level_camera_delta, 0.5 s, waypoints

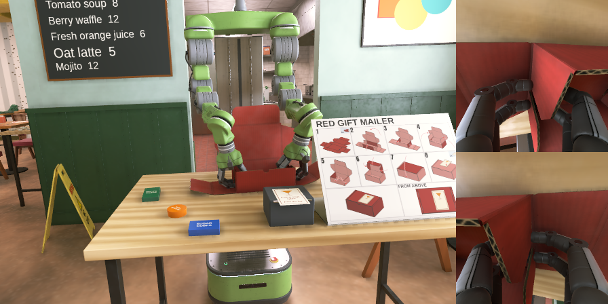R 13 364 1049, 17 97 19, -98 18 -6, 0, tips 19 -8 129, 18 4 128, -18 9 130, -18 -6 130. L 219 350 1067, -23 95 20, -97 -20 -16, 0, tips 18 10 131, 18 -6 129, -18 -9 131, -18 7 132. Base. Camera 368, -1 22 98, 100 4 0

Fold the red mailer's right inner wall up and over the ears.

R501511503504500497500t500513491i500481486m500479485r500519485 L509435499496501498523t500513500i500485500m500487499r500514498 B500500500
